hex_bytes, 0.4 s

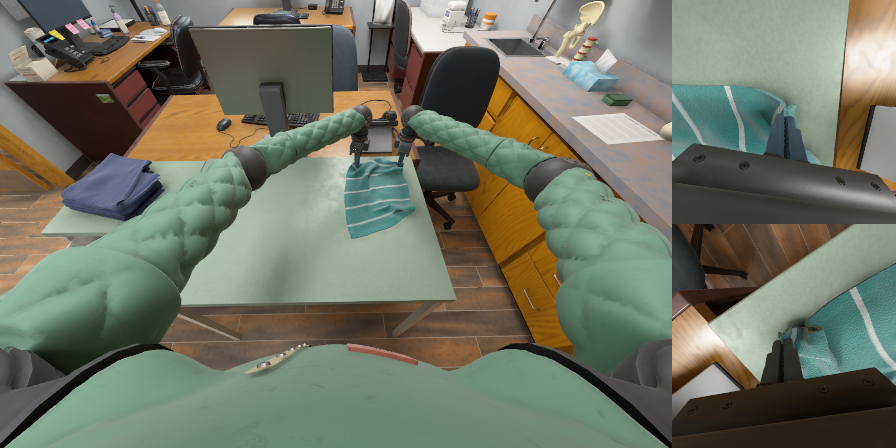R 291 677 816, 0 100 0, -29 0 -96, 4. L 94 675 816, 1 100 0, 32 0 95, 3. Base. Head 0 54. Camera 1514, 0 82 57, 100 0 0

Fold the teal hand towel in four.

84088C5917E58076F6F4883D7385887E58176E4FB1800800800800800
